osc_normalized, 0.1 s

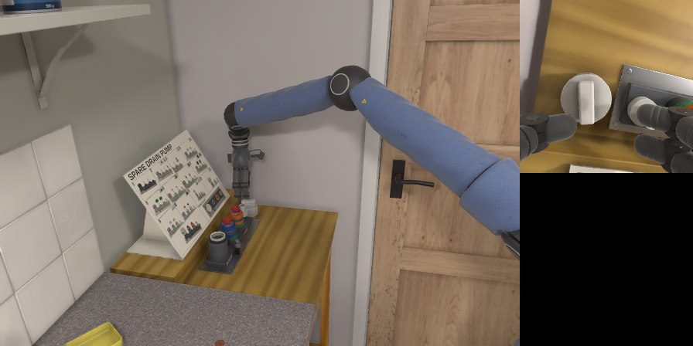R 588 -1041 95, -2 13 -99, 24 96 12, 54, tips 0 -39 163, 15 37 165, -15 38 164. Base. Camera 701 365 795, -11 -91 -40, -99 14 -4

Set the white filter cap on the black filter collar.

[0.001, -0.005, -0.007, 0.005, -0.010, 0.014, 0.29, 0.000, 0.000, 0.000, 0.000, 0.000, 0.000, 0.000, 0.000, 0.000, 0.000, 0.000, 0.000]
